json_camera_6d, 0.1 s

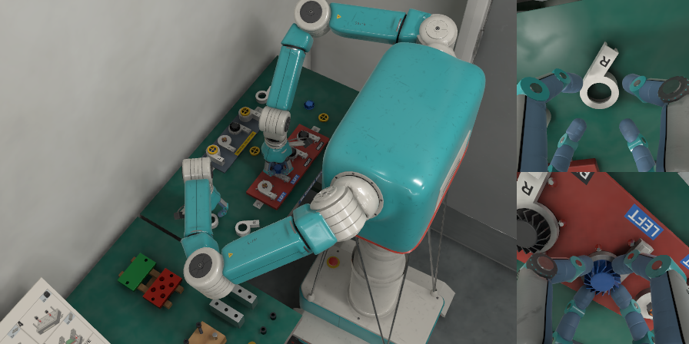R 56 -13 1920, 6 56 82, -66 64 -39, 27, tips 0 -21 122, 20 0 121, 0 20 121, -20 0 121. L -138 116 1828, 6 55 83, -100 6 3, 51, tips 0 32 123, 32 0 123, 0 -32 123, -32 0 123. Base. Camera 2415, -6 -56 -83
{"right": {"position": [0.056, -0.013, 1.920], "rotation": [0.747, 0.521, -0.412, -0.661, 0.641, -0.389], "gripper": 0.027, "thumb": [0.000, -0.021, 0.122], "index": [0.020, 0.000, 0.121], "middle": [0.000, 0.020, 0.121], "ring": [-0.020, 0.000, 0.121]}, "left": {"position": [-0.138, 0.116, 1.828], "rotation": [0.030, 0.834, -0.551, -0.998, 0.057, 0.032], "gripper": 0.051, "thumb": [0.000, 0.032, 0.123], "index": [0.032, 0.000, 0.123], "middle": [0.000, -0.032, 0.123], "ring": [-0.032, 0.000, 0.123]}, "base": [0.000, 0.000, 0.000]}

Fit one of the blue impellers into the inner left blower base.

{"right": {"position": [0.056, -0.014, 1.919], "rotation": [0.747, 0.521, -0.413, -0.662, 0.641, -0.389], "gripper": 0.032, "thumb": [0.000, -0.024, 0.122], "index": [0.023, 0.000, 0.121], "middle": [0.000, 0.023, 0.121], "ring": [-0.023, 0.000, 0.121]}, "left": {"position": [-0.138, 0.116, 1.828], "rotation": [0.030, 0.834, -0.551, -0.998, 0.057, 0.032], "gripper": 0.051, "thumb": [0.000, 0.032, 0.123], "index": [0.032, 0.000, 0.123], "middle": [0.000, -0.032, 0.123], "ring": [-0.033, 0.000, 0.123]}, "base": [0.000, 0.000, 0.000]}
